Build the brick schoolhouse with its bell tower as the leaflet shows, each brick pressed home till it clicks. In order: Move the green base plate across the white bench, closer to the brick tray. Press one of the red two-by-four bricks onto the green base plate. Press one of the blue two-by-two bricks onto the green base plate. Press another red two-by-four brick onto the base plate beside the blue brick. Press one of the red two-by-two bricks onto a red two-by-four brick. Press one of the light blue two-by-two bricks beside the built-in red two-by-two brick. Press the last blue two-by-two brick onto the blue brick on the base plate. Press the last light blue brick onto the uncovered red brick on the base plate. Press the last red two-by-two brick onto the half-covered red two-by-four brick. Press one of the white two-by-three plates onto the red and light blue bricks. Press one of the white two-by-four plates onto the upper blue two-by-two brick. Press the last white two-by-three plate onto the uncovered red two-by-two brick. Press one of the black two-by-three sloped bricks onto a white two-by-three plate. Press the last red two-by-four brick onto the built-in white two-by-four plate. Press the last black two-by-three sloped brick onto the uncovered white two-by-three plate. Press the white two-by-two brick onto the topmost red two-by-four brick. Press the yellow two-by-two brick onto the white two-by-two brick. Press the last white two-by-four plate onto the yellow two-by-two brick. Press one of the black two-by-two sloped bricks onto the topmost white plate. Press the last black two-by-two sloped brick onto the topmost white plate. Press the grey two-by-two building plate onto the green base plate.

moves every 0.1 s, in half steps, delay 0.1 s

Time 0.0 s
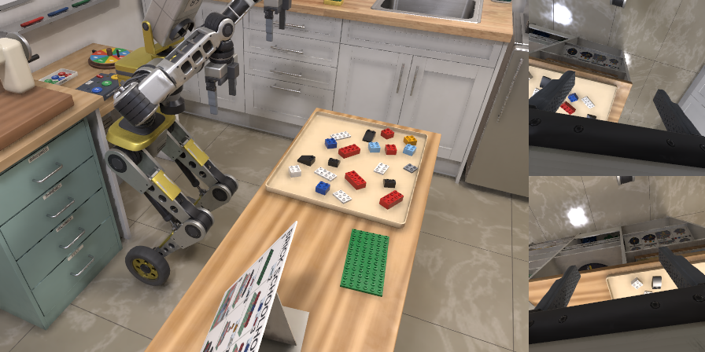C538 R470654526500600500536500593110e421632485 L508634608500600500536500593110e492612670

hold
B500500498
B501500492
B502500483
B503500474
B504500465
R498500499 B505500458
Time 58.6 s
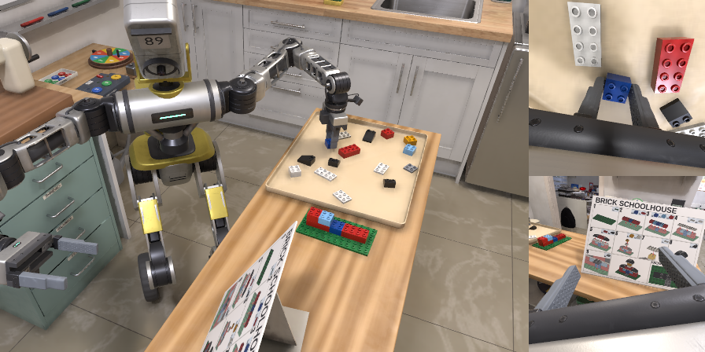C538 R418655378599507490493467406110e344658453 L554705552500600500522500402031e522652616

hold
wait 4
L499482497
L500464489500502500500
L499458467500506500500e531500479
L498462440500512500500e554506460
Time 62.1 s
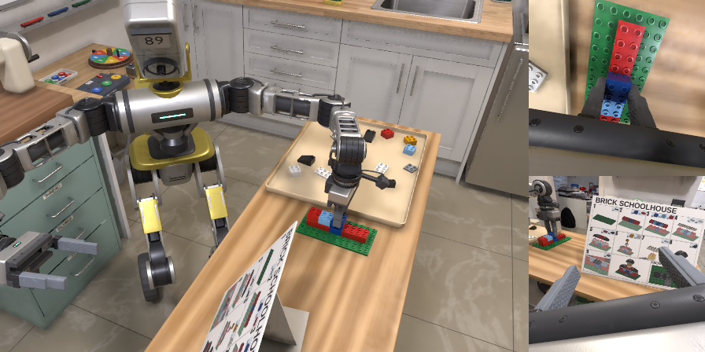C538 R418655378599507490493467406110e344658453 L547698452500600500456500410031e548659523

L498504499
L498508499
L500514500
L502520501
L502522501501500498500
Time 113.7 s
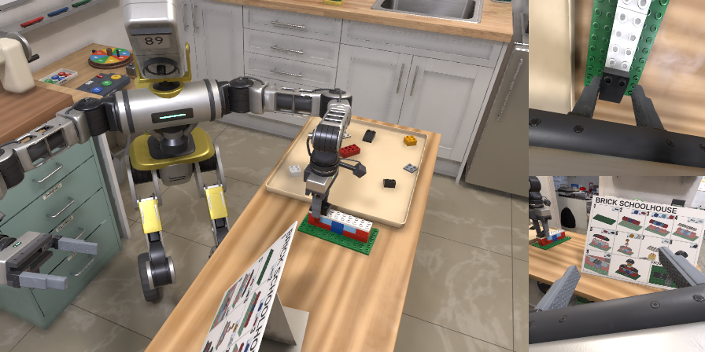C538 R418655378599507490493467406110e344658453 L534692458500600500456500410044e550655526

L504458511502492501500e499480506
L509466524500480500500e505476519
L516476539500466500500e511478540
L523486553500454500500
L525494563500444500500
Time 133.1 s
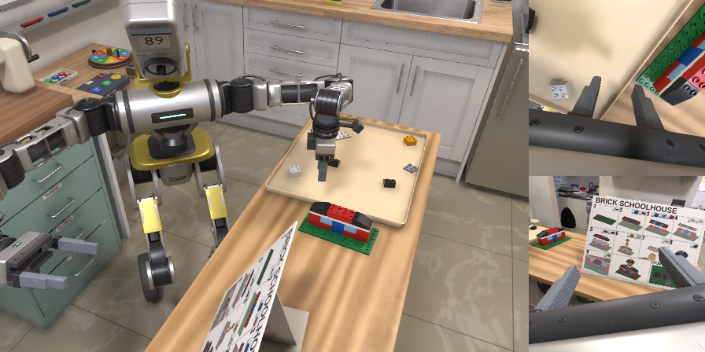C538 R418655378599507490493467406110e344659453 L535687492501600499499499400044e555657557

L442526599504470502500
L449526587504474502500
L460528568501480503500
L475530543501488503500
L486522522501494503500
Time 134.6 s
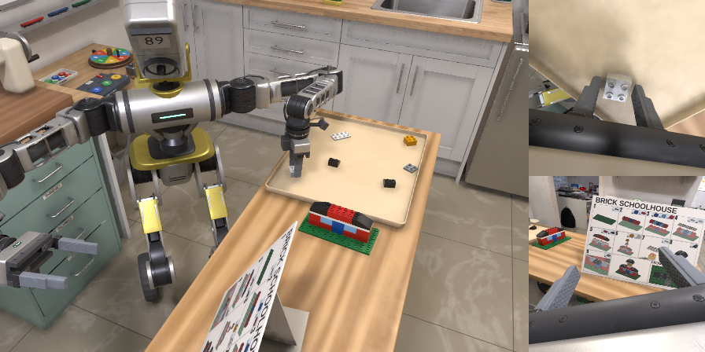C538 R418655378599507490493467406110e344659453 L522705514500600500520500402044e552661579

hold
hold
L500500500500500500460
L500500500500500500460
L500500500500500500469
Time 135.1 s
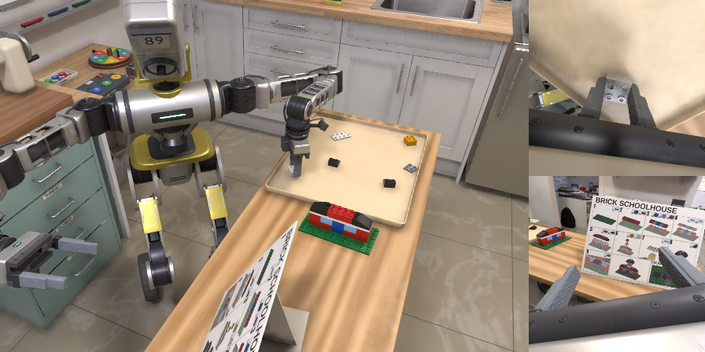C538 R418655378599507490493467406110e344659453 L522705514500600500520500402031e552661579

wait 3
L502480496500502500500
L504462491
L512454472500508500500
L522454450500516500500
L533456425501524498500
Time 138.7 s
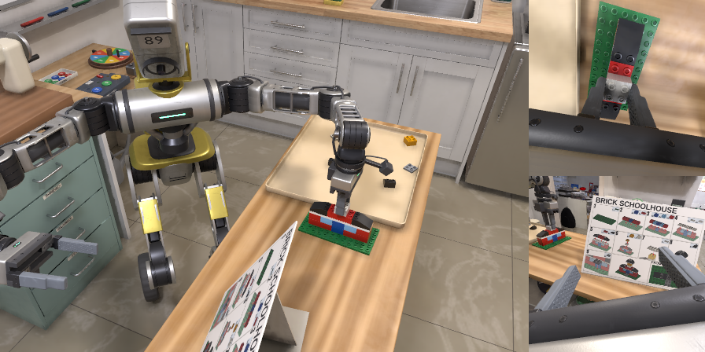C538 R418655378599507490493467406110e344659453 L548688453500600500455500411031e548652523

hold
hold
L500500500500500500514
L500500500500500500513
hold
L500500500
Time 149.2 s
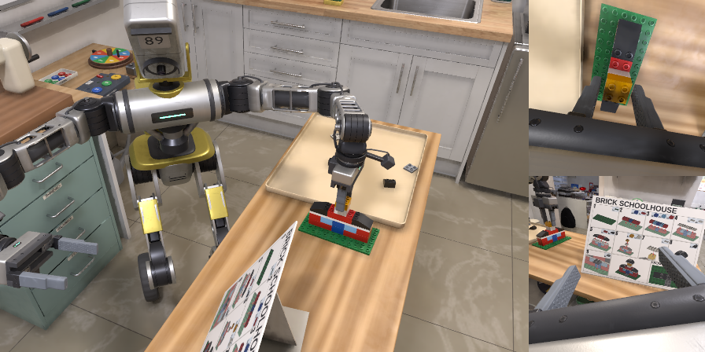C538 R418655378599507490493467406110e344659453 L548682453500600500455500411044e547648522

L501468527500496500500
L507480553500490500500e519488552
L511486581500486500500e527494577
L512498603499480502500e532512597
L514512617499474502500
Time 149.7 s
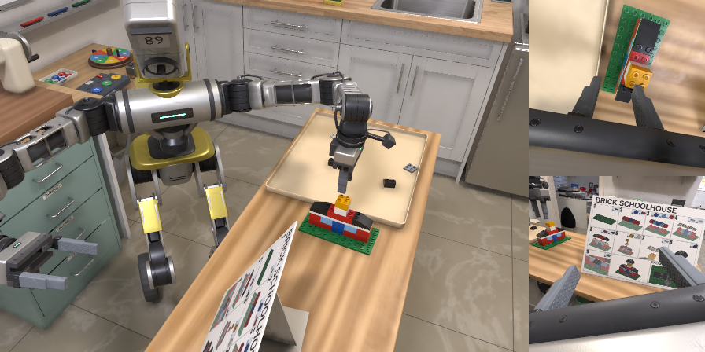C538 R418655378599507490493467406110e344659453 L549676467500600500462500407044e552646538

L517522625502472501500
L518526628502470501500
L518528628502468501500
L518528628502466501500
L516526609502470501500
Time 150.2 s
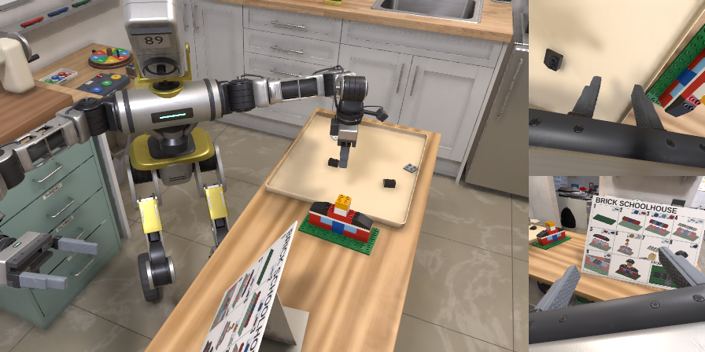C538 R418655378599507490493467406110e344659453 L554682501500600499489499401044e554658570

L512518577502480501500
L509510554502486501500
L508508547502488501500
Re502500501 L508510547500488500500e482500547
L509510554500486500500e476498555
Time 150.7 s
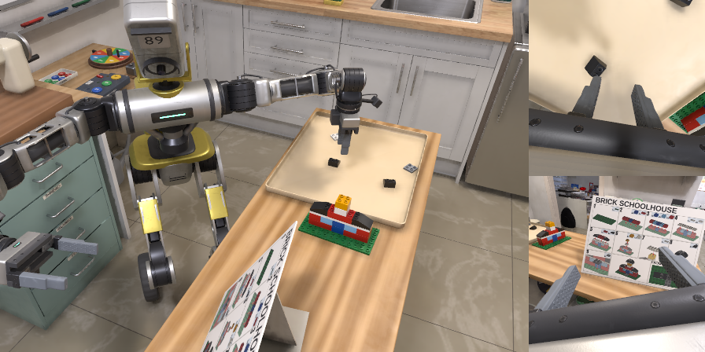C538 R418655378599507490493467406110e344659453 L557686519500600499506500400044e549663585

Re499500502 L512516584502480501500e456496581
Re499500502 L517524612500474500500e429484607
L519528626500472500500e406460616
L518526624500474500500e397442601
L515522611500480500500e404444574
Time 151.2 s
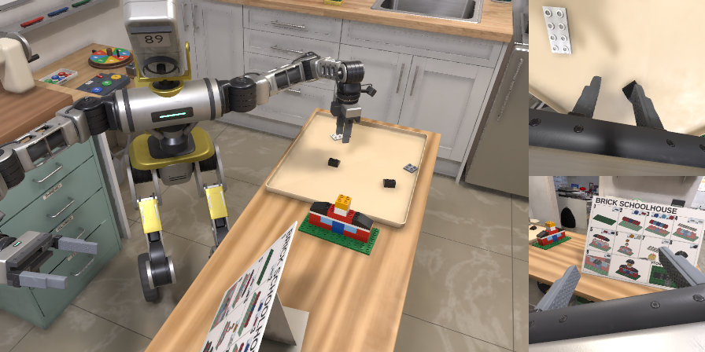C538 R418655378599507490493467406110e344659453 L561692546500600500527500404044e529656611

L513520595500486500500
L510516572503490499500
L508510547503494499500
L503506523
L501502507500498500500
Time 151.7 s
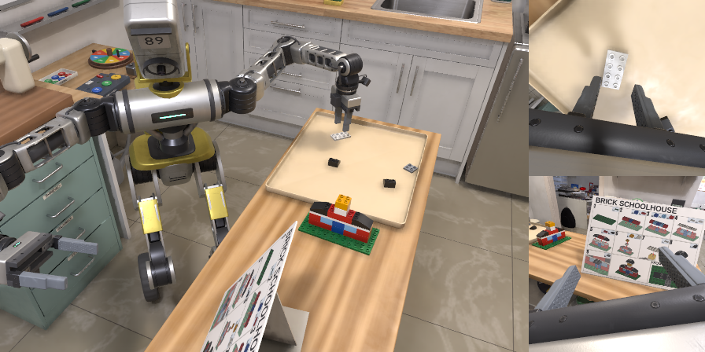C538 R418655378599507490493467406110e344659453 L564696566500600500537500407044e517652619

hold
L500500500
L500504500
L502518501
L504532500
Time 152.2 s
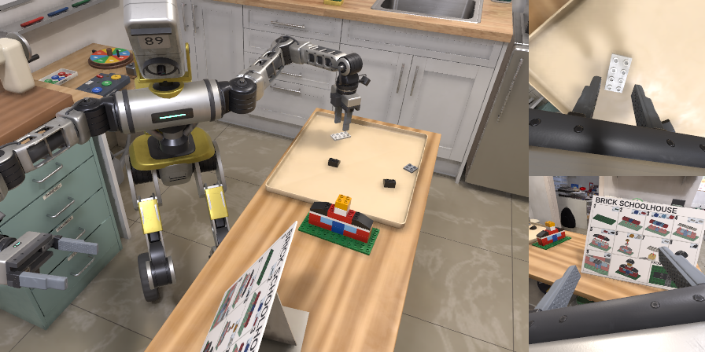C538 R418655378599507490493467406110e344659453 L564697566500600500538500407044e517652619

L502538501
L502536501
L500526500
L500516500
L500508500
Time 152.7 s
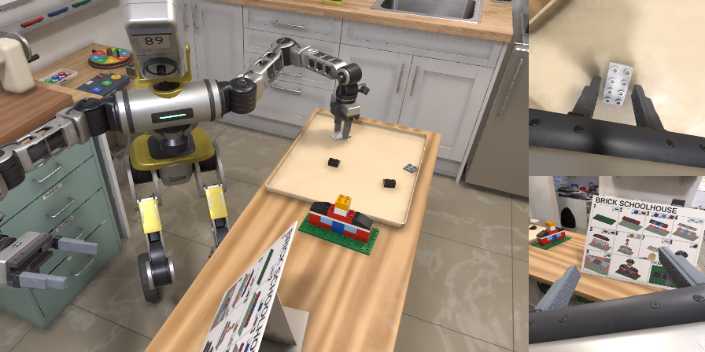C538 R418655378599507490493467406110e344659453 L564705566500600500538500407044e516653620

L500504500
hold
hold
L500500500500500500460
L500500500500500500460
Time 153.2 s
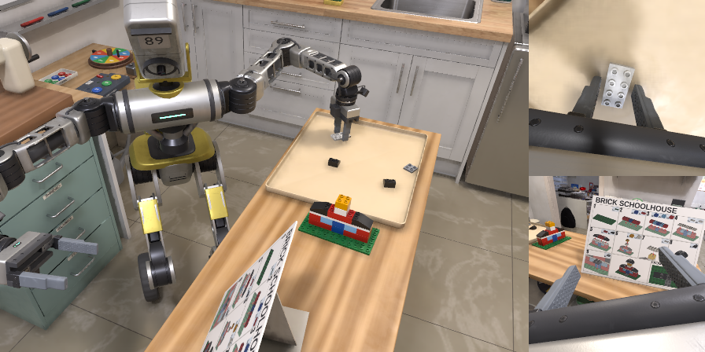C538 R418655378599507490493467406110e344659453 L564706566500600500538500407041e516653620

L500500500500500500469
hold
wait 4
L500482496e502504501
L498462488500502500500
L494454463500508500500
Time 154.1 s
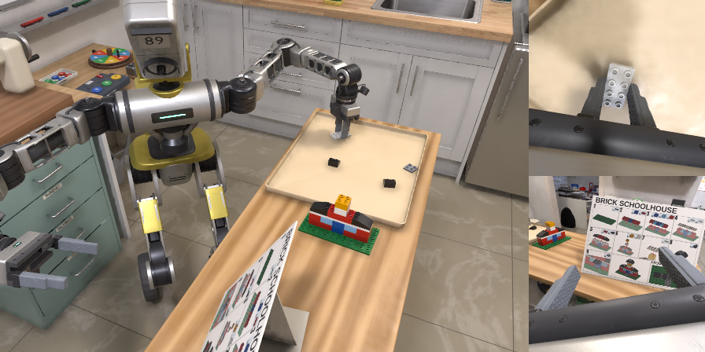C538 R418655378599507490493467406110e344659453 L564702565500600500537500407031e517653619

L491454435500514500500
L488458407500520500500
L483460388499524502500e575482439
L483464379499526502500e581486424
L481468378500528500500e586510409
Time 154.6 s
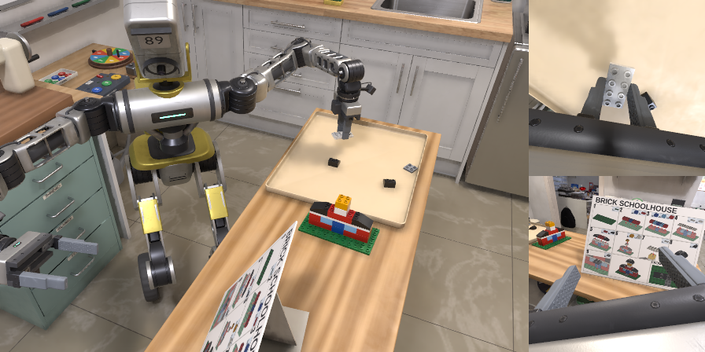C538 R418655378599507490493467406110e344659453 L561691540500600500519500402031e534649605

L482472376500528500500e588536394
L483474384500526500500
L489482419498516499500
L494492458498508499500
L498496480498504499500
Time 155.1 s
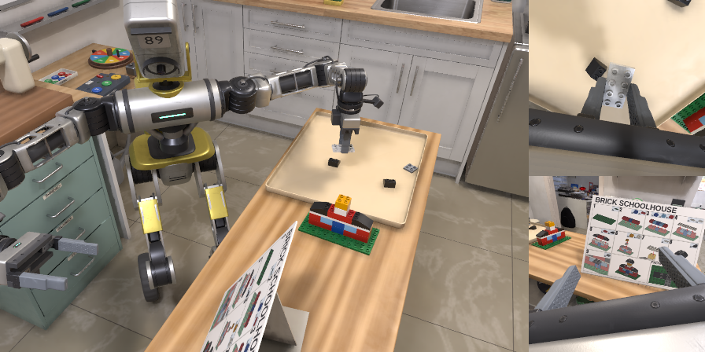C538 R418655378599507490493467406110e344659453 L557685515500600500500500400031e550657582

L497496481500504500500
L498496480500504500500
L498496480500506500500
L497496481
L495498481500504500500
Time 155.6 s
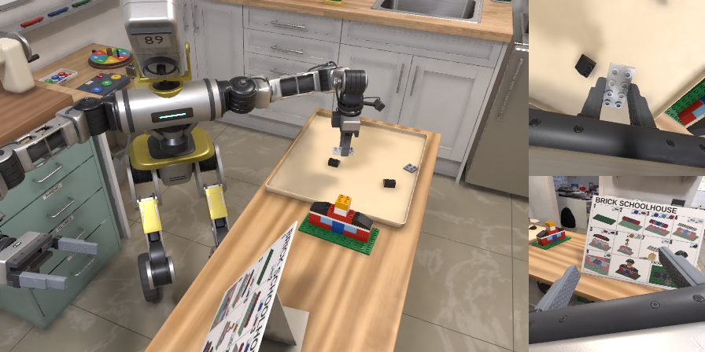C538 R418655378599507490493467406110e344659453 L556684510500600500496500400031e552659576

L496498479499504502500
L498496480500506500500
L498496480e505506474
L498494480500504500500e505504474
L492488448500512500500
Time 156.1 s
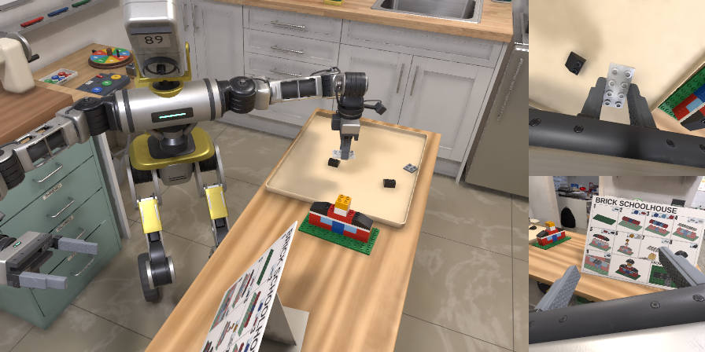C538 R418655378599507490493467406110e344659453 L556683505500600500492500400031e554660569

L486482407500522500500
L483474375499528497500e504460382
L481476369499528497500e493454381
L482480376498526499500e482450392
L483484379498526499500e471444396
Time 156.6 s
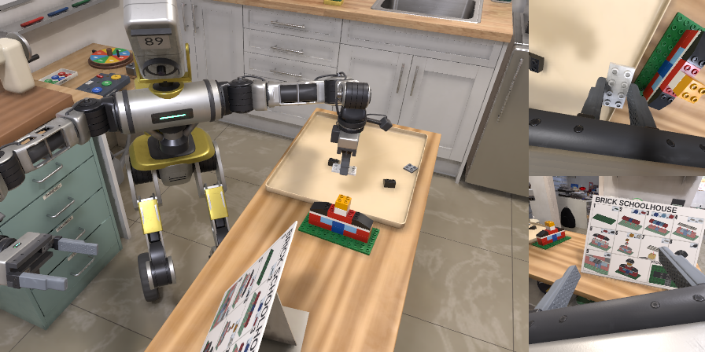C538 R418655378599507490493467406110e344659453 L551678475500600501470501405031e553651541

L484486391498524499500e466454409
L487492409498520499500e466476418
L490504437498514499500e475494441
L494516463497508501500e488504468
L499516482
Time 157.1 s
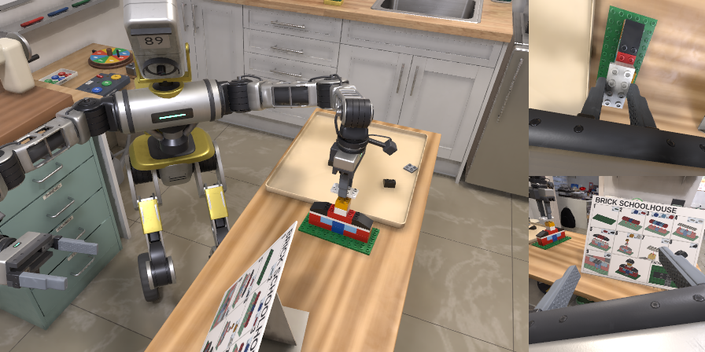C538 R418655378599507490493467406110e344659453 L548677454500600500455500411031e546644523

hold
hold
hold
L500502500502502501500
L500504500
L498508499
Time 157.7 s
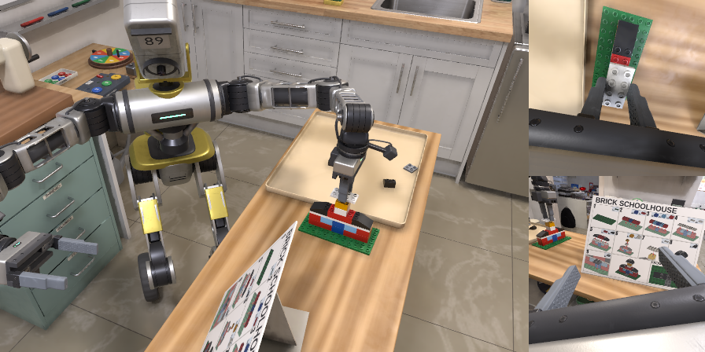C538 R418655378599507490493467406110e344659453 L548678453500600500454500411031e546645522

L498510499
L500518500
L500524500
L502524501
hold
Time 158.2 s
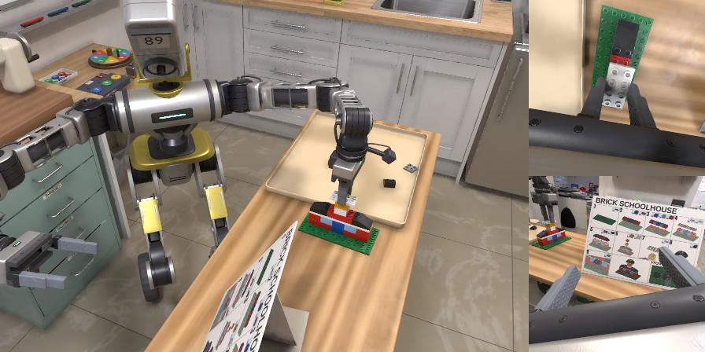C538 R418654378599507490493467406110e344659453 L548680453500600499454500411031e546646523

L502512501
L502502501
L500500500
hold
hold
hold
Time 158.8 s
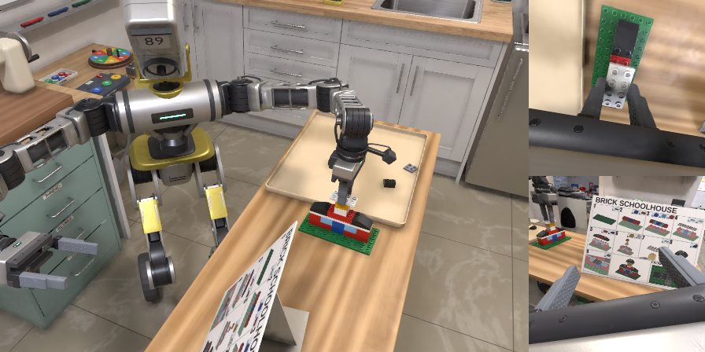C538 R418655378599507490493467406110e344659453 L548680453500600500454500411031e546646522

L499500502502500501515
L499500502502500501513
L500500500
hold
L500490500
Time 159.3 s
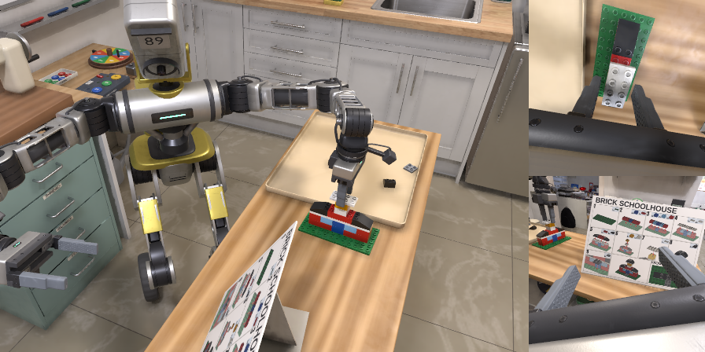C538 R418655378599507490493467406110e344659453 L548680453500600501454500411044e546646522

L502472501
L506464507500506500500
L516470518500512500500e502478516
L529484532498522499500e512482533
L543498547500534500500
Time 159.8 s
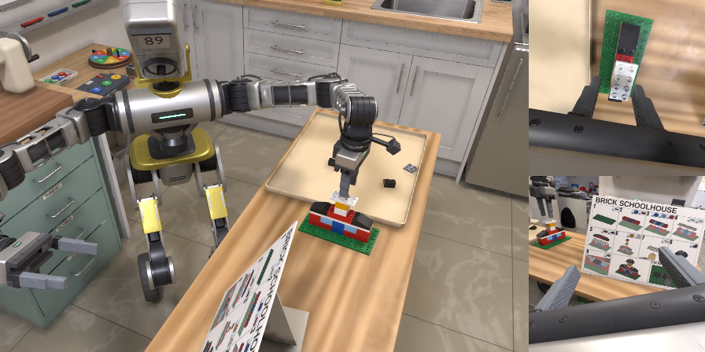C538 R418655378599507490493467406110e344659453 L551673457500600500446500416044e547642525

L554512561500544500500
L562520568500550500500
L566526574500554500500
L566532574500556500500
L567534573500554500500
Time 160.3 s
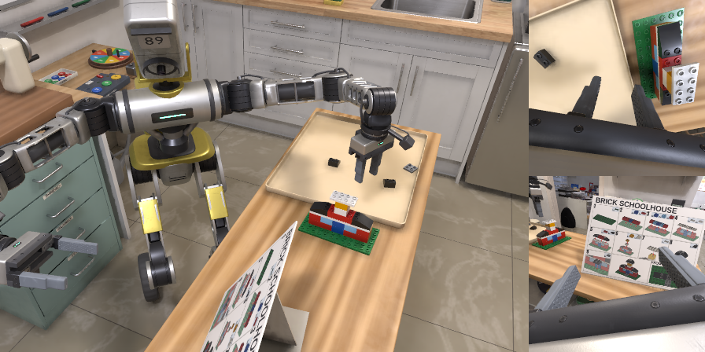C538 R418655378599507490493467406110e344659453 L568679476500600500414500449044e553648542

L567534573500554500500
L565536572500554500500
L565538572500554500500
L560540568500550500500
L553540558501542498500
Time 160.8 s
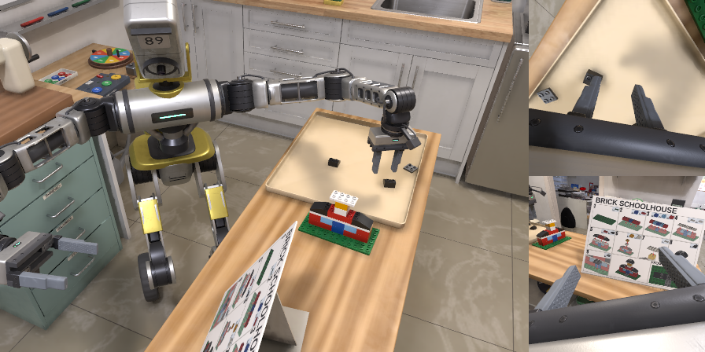C538 R418655378599507490493467406110e344659453 L585689495499600500400499495044e555655557

L538536543501532498500
L525532528500520500500
L513524515500510500500
hold
hold
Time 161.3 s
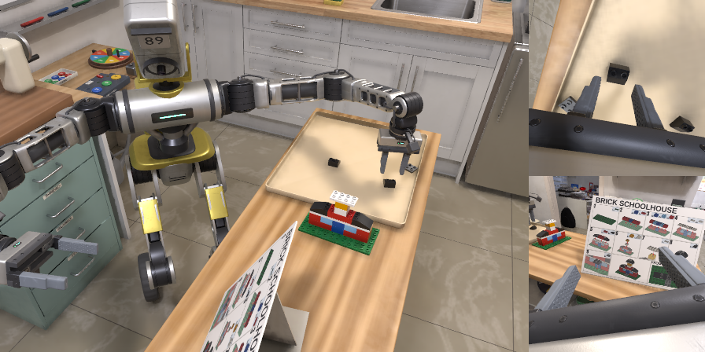C538 R418655378599507490493467406110e344659453 L591696502500600500401500512044e555657562

hold
hold
L499516497
L498532495
L499540497
L498536499
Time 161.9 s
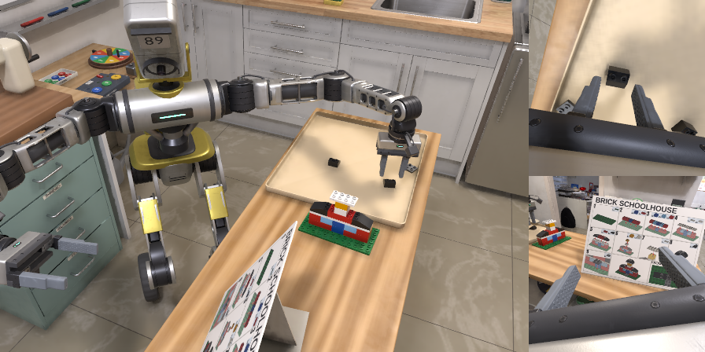C538 R418655378599507490493467406110e344659453 L591700501500600500401500512044e555658562

L500528500
L500516500
L500508500
hold
hold
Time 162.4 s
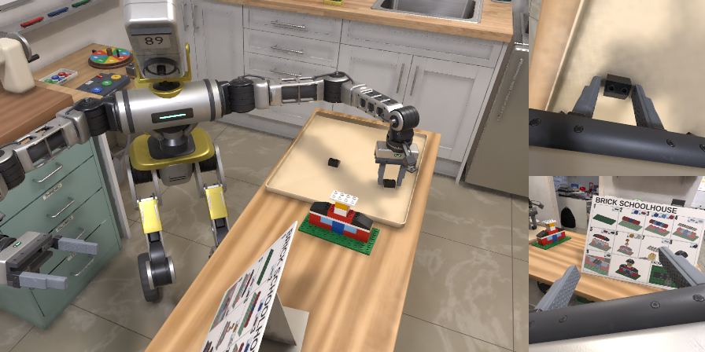C538 R418655378599507490493467406110e344659453 L591706501500600500401500512044e555659563

L500498500500500500460
L500498500500500500460
L500500500500500500470
hold
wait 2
L498482499500498500500
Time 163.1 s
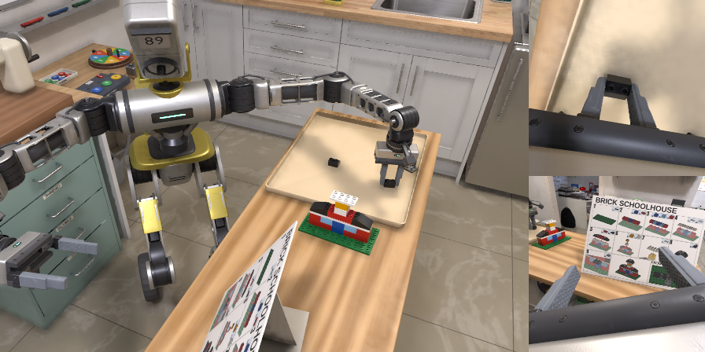C538 R418655378599507490493467406110e344659453 L591706501500600500401500512031e555659563

L494464493500494500500
L480450480500486500500
L467446466500476500500
L453440453500464500500e500472465
L444438443500456500500e499468456
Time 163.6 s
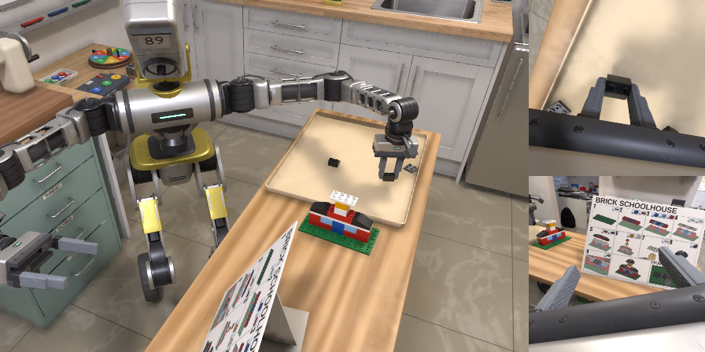C538 R418655378599507490493467406110e344659453 L586695496500600500400500498031e555656558

L438440438500454500500
L434448436502452501500
L433452434500450500500
L432456431500448500500
L432462431499446502500
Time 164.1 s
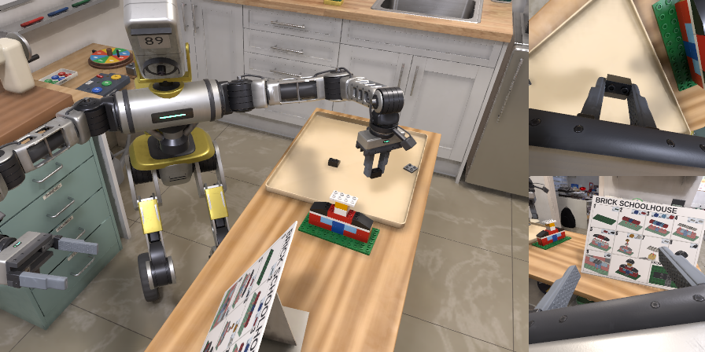C538 R418655378599507490493467406110e344659453 L568680479500600500411501455031e553648543

L432466431499446502500
L433474434500448500500
L435482434500450500500
L442494442500458500500
L455504454498466499500
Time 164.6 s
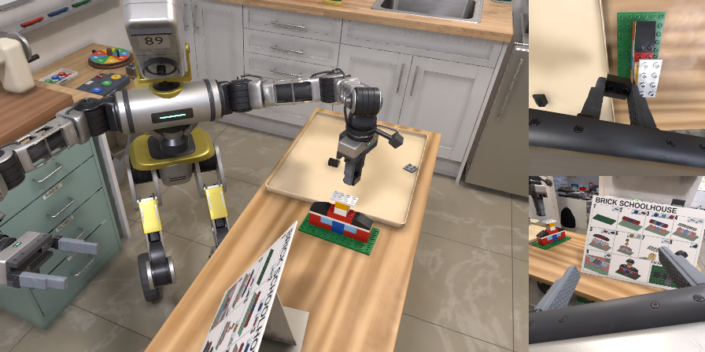C538 R418655378599507490493467406110e344659453 L550672461500600500441500419031e547642527

L471514472498478499500e491494481
L485518485500488500500
L493512495
L498506499499498502500
hold
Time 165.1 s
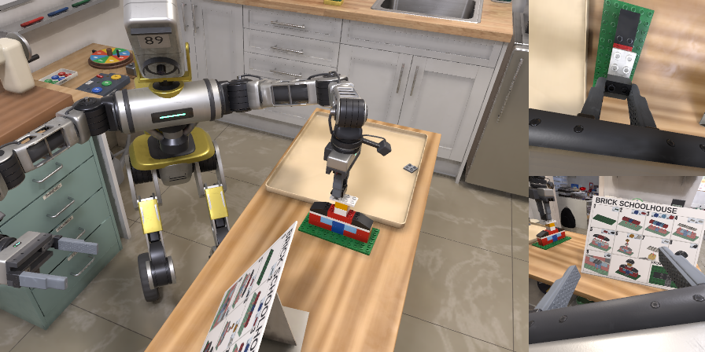C538 R418655378599507490493467406110e344659453 L545675455500600500454500411031e546642524

L502500501500500500500
hold
L500502500
L501504498
L500508500
